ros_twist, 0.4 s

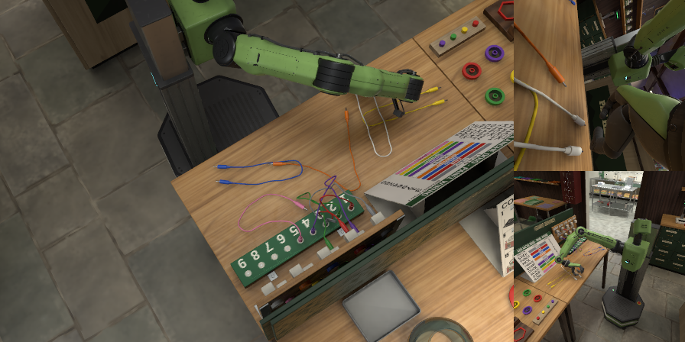R 403 -329 863, 17 58 -79, -83 52 21, 9, tips 17 30 106, 18 64 108, 7 44 74, -10 40 66. Base. Camera -204 -1083 2512, 11 35 -93, 90 -43 -6

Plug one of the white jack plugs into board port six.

twist: {linear: {x: -0.025, y: -0.004, z: -0.040}, angular: {x: 0.49, y: -0.64, z: 0.15}}
gripper: {position: 0.009}
thumb: {thumb_x: 0.000, thumb_y: 0.000, thumb_z: 0.000}
index: {index_x: 0.000, index_y: 0.000, index_z: 0.000}
middle: {middle_x: 0.000, middle_y: 0.000, middle_z: 0.000}
ring: {ring_x: 0.000, ring_y: 0.000, ring_z: 0.000}
cmd_vel: {linear: {x: 0.000, y: 0.000}, angular: {z: 0.000}}
